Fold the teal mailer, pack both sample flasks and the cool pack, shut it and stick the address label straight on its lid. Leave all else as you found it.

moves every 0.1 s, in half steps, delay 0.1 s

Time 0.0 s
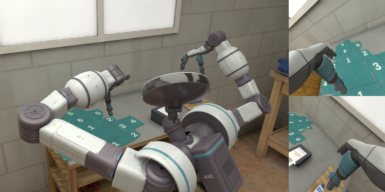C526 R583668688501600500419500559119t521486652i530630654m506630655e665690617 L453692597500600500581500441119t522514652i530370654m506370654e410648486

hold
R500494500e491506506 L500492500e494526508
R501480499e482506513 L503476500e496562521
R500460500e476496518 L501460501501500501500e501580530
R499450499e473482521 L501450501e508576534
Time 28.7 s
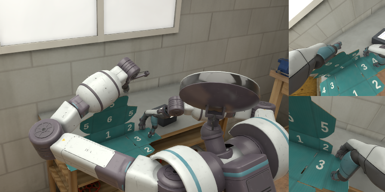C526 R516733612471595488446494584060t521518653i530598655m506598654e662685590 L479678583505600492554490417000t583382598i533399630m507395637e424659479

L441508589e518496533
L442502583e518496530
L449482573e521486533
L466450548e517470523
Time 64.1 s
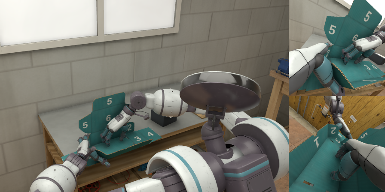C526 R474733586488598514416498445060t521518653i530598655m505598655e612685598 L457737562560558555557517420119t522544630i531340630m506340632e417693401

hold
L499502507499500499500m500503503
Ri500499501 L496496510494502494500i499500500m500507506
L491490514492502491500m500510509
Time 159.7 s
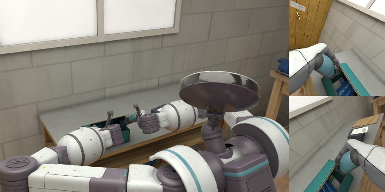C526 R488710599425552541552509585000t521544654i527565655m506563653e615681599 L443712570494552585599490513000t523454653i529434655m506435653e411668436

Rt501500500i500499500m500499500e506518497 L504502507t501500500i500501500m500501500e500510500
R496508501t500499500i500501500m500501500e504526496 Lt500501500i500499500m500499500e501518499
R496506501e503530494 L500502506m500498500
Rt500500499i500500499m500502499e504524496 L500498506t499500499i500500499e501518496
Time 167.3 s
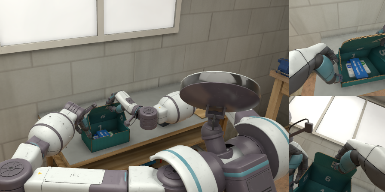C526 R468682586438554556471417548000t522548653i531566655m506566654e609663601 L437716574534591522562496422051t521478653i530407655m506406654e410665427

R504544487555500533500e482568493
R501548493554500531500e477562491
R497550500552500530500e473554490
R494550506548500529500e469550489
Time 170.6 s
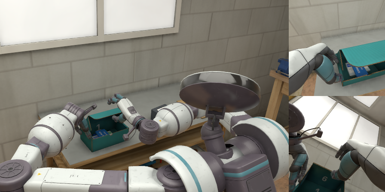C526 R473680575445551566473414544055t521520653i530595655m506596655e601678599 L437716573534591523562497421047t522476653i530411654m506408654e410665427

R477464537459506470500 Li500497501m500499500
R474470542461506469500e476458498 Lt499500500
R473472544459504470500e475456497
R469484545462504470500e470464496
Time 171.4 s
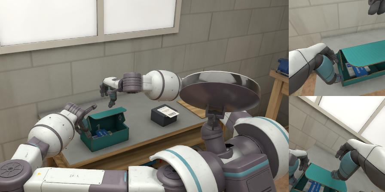C526 R464673590481594529451465580055t521520653i530595655m506596655e590663598 L437716573534591523562497422049t522477653i530410654m506407654e410665427

R490504515 Li500497501
hold
hold
hold
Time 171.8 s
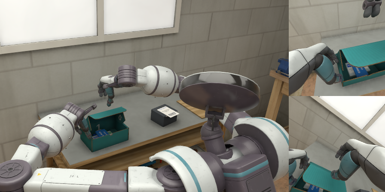C526 R462674592486596524450472582055t521520653i530595655m506596655e587661597 L437716574534591523562497422049t522477653i530410654m506407654e410666427

hold
hold
R499504504
R499506504
hold
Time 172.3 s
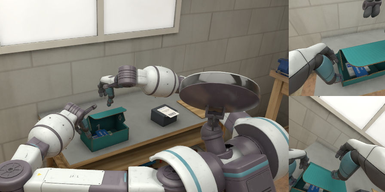C526 R462674592485596524450472582055t521520653i530595655m506596655e587661597 L437716573534591523562497422049t522477653i530410654m506407654e410666427

hold
hold
R496518501496496499500
R496536499493494496500
R496548499493492496500
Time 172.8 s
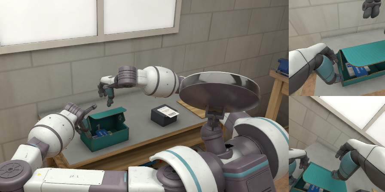C526 R462675592486596523449473582055t521520653i530595655m506596655e587662597 L437716573534591523562497422049t522477653i530409654m506407654e410666427

R496548499492494494500
R499552499487496493500e501520499
R499554499483498489500
R499554501477500486500
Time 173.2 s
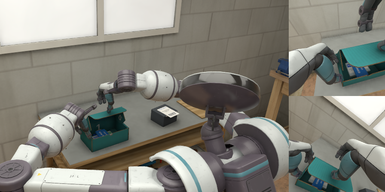C526 R461685591489598516445480581055t521520653i530595655m506596655e588667597 L437716573534591523562497422049t522477653i530410654m506407654e410666427

R497558506476500484500
R496550507489500491500
R497544506501500501500
R499540501511500509500t501503500e517520503
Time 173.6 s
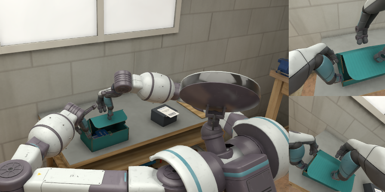C526 R462695590498600503444496583057t521518653i530595655m506596655e586672596 L437716573534591523562497422049t522477653i530410654m506407654e410665427

R500538503515500510500
R500536503517500511500t501506500
R500534503518500513500t502507500
R503536494521500516500t503507500
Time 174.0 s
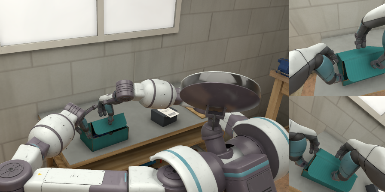C526 R462701590492599512444486582059t520517653i530595655m506596655e589676596 L437716574533591524562498422049t522477653i530407654m506407654e410666427

R507536487525500517500t503508500
R510536485525500517500t503508500e523526500
R510532485520502514500t504508500e517522500 L499512501
R506522489506502506500t504508500 L496496499
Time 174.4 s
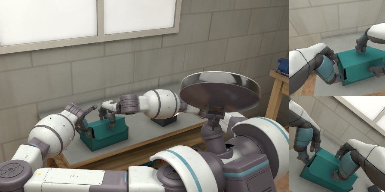C526 R463707588482595526446468578057t520518653i530595655m506596655e594681597 L437716574533591524562498422049t522476653i530407654m506407654e410666427

R503516492493500496500 L490478496500502497500
R500508494483500489500 L479472496509502489500t500502501m500499500
R501508493479500484500 L469476494517504480500
R500512494476500484500t501502500m500499500 L462486493521504476500
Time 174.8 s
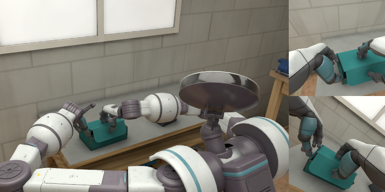C526 R465711586483596524446471579052t523524653i530595655m506597655e594683597 L435713573536590525561498421050t521477653i530406655m506407654e410665424

R500518497476500484500t501501500e490496499 L460488494524506473500
R500526500476500484500t500500499m500497500e489498497 L462490496524506473500
R500524500479500484500t498496500e489500497 L466488497523504475500
R500518500485500490500 L477492497514502483500
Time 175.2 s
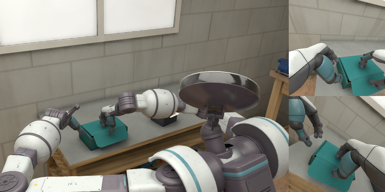C526 R465714585494599508444490582051t524525653i530595655m506598655e591682596 L428710573552577537558500419052t521478654i530406655m506406654e411669416

R501516499490500493500t498496500m500496500 L490498499507500493500
R501500499m500495500
R506476500m500494500
R520442503i500498500m500495500 L499502501
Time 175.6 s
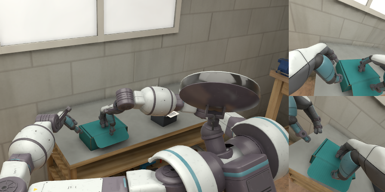C526 R466714585499600502444497583056t522521653i530597655m506597654e590681596 L426708572557571541557501418052t521478654i530406655m506406654e411671413

R542418509m500499500e534460514
R578436513504498504500m500501500e572468519
R603472519510498507500m500503500e610490520
R619500521515498513500e639512515
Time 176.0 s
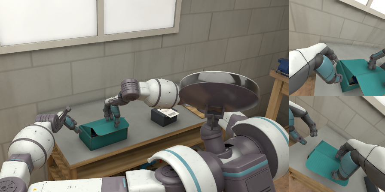C526 R473701586498600502443497582053t521520653i530595655m506593654e596675598 L425708572557571541558501418052t521478654i530406655m506406654e411671413

R620508522520496517500e648516505
R620508519524496519500e656520495
R620510519524496519500e661518484
R619512521524496519500e667516473 L500500500
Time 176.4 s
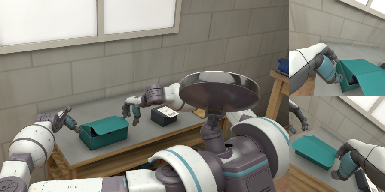C526 R497702591487598516443479579055t521520653i530595655m506596654e626678600 L426708573557571541558501418052t521478654i530406655m506406654e411671413

R617514528524494519500e673512459
R613518537524496519500e671512446
R609520547523496520500e672502432
R603526556523496520500e665494422
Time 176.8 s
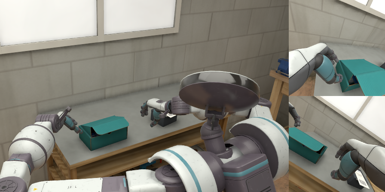C526 R520704597473591532444458572055t521520653i530595655m506596654e660681592 L426708572557571541558501418052t521478654i530406655m506406654e411671413

R599528563525496520500e650484416
R597530567525496520500
R596528568525496520500
R597528570525494520500
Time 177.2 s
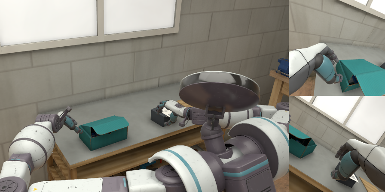C526 R540708609460580545449440562055t521520653i530595655m506596654e691678576 L426708572557571541558501418052t521478654i530406655m506406654e411671413

R594530570524494521500 L500500500
R592530567523496520500
R586530564521496519500
R559520543515498513500
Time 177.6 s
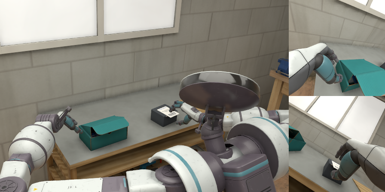C526 R558713623448565556457424548055t521520653i530595655m506596654e708672560 L426708572557571541558501418052t521478654i530406655m506406654e411671413

R525510520
R501500504
hold
R500500500500500500500
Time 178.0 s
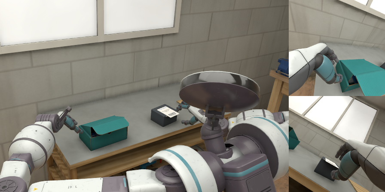C526 R566715628444558559460419542055t521520653i530595655m506596654e711669557 L426708572557571541558501418052t521478654i530406655m506406654e411671413

hold
hold
hold
hold
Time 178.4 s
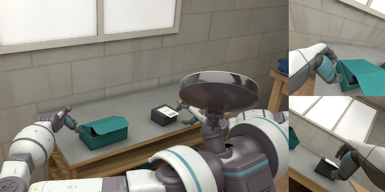C526 R566715628444558559460419543055t521520653i530595655m506596654e711669557 L426708572557571541558501418052t521478654i530406655m506406654e411671413

R499498499
R500496497
hold
hold
hold
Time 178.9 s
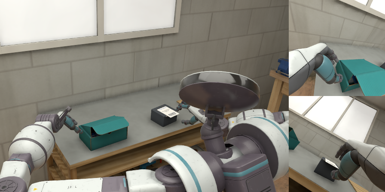C526 R566715628444558559461419542055t521520653i530595655m506596654e712669557 L426708572557571541558501418052t521478654i530406655m506406654e411671413

R470496470506498506500t500502500i500498500m500498500
R438492440510498510500t500505500i500495500m500495500
R417490422513498513500t500508500i500492500m500492500e459556541
R416488423513498513500t500511500i500490500m500490500e449558545
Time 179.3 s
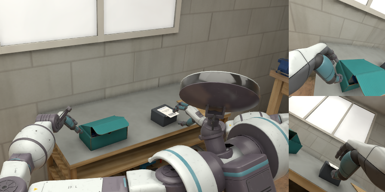C526 R558713621441553561464415539049t521523653i530592655m506593654e709673559 L426708572557571541558501418052t521478654i530406655m506406654e411671413

R417488422514496514500t500510500i500495500m500495500
R418490420513496513500t500503500i500495500m500495500
R418490423513496513500t500502500i500497500m500496500
R417488425513496513500t500501500m500499500e423582536
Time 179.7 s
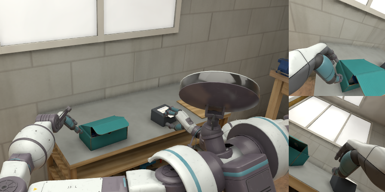C526 R541710605435542564471409530032t521532653i530584655m506585654e698686567 L426708572557571541558501418052t521478654i530406655m506406654e411671413

R417492427513498516500t501513497i500491498m500496499e415584536
R416492429513498516500t500501500i500499500m500499500e406586531
R410496432513496513500t500505499i500496499m500497499e401588525
R408498436513496513500t499495502i500504501m500501501e395586519 L503500500499500501500
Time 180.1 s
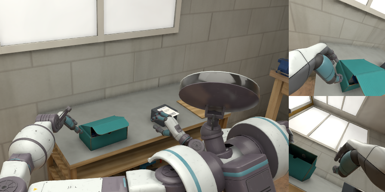C526 R524708590431529566480404521022t522538652i530579654m506581654e681703574 L426708573557571541558501418052t521478654i530406655m506406654e411671413

R406500439513496513500t500497501e390584513 L516506504491496508500
R406500441514496514500e385576506 L528508511482492518500
R404502443513496513500e385572501 L537512514476490524500
R404504446511496514500e384566496 L534514514474490525500
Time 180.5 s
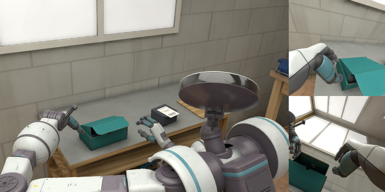C526 R505707578427516566489401511027t521535653i530581655m506582655e659720577 L429710574550578537560499420052t521478654i530406655m506406654e411669416

R403504444511496514500e383560492 L528520514476490527500e498478558
R406502450513496513500e388548489 L523522514477490525500e500478559
R425502478e421528494 L515528510486494517500
R449502511e453506501 L507532504493498507500
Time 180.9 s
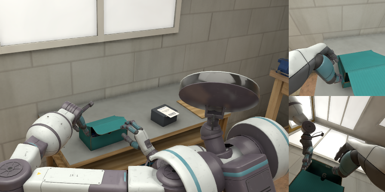C526 R485707567425504566498400503027t522534653i530581655m506582655e636732576 L434714576533590526566497425052t521478654i530406655m506406654e410665426

R463500531500500500500e473494507 L500524500
R466500534e474492508
R463504537 Lt497500500
R464504532 Lt496500500
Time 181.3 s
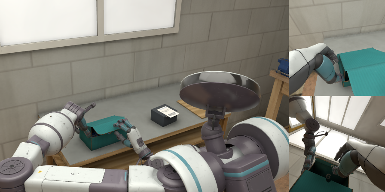C526 R477707572425503566498400502027t522534653i530581655m506582655e627733577 L434716576533591525566497425051t524478653i530406655m506406654e410665429

R477502522
Lt495500499
Lt494500499
hold
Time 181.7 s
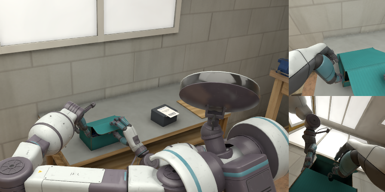C526 R474708576425503566498400503027t522534653i530581655m506582655e624733577 L434716576533591525566496425051t524478653i530406655m506406654e410665429

Lt494500500
hold
Lt494500500i500499500
R499504501
Lt494500500
hold
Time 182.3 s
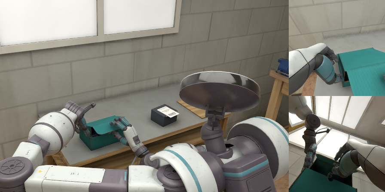C526 R474708576425503566498400503027t522534653i530581655m506582655e624733577 L434716576533591525566496425052t522478653i530406655m506406654e410665429

Lt493501500
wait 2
Rt500504500i500497500m500496500
Rt500506500i500495500m500494500
Ri500495500
Rt500505500i500495500m500494500 Lt493501501
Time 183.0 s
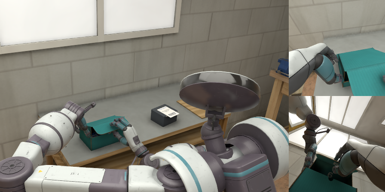C526 R474708576425503566498400503019t522538653i530578655m506578655e624733577 L434716576533591525566496425052t522478653i530406655m506406654e410665429

Rt500504500i500495500m500494500
Rt500504500i500495500m500494500 Lt492501500
Rt500504500i500495500m500494500
Rt500505500i500495500m500494499
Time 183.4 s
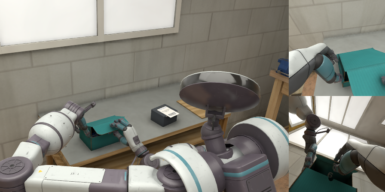C526 R474708576425503566498400503008t522543653i530572655m506571655e624733577 L434716576533591525566496425052t521478654i530406655m506406654e410665429

Rt499505500i500494500m500499499
Rt499500500i500494500m500500499
Rt500505498i500497498m500496498 Lt495501500
Rt502513495i500493496m500493497
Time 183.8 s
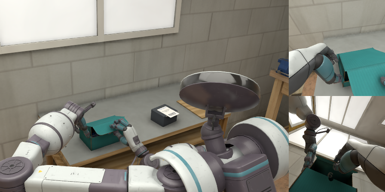C526 R474708576425503566498400503003t521545654i530567655m506570655e624733577 L434716576533591525566496425053t519479653i530406655m506406654e410665429

Rt503523492i499488494m501491497 Lt496500500
Rt503523491i499487494 Lt497500499
R499496504m501491497
R497486511m500491496
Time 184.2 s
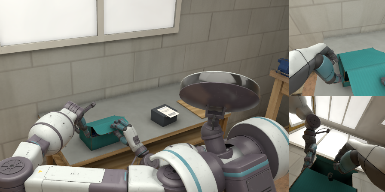C526 R474708576425503566498400502000t522548653i529566654m506568655e624733577 L434716576533591525566496425053t519479653i530406655m506406654e410665429

R497478517t502521492i500488495 Lt498500500
R494478520501500501500e497482514
R491480520504500504500
R487480521506500506500 Lt499499500
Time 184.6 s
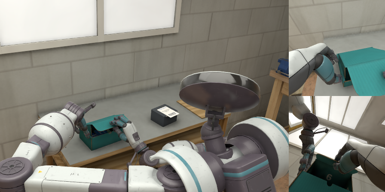C526 R473703578425502566499400501000t522549652i529566654m505568654e624731578 L434717576533591525566497425053t520479653i530406655m506406654e410665429

R483480525508500506500 Lt499499500
R481482530510500507500 Lt500499500
R480486531513500510500 Li500501500
R479492532517500511500
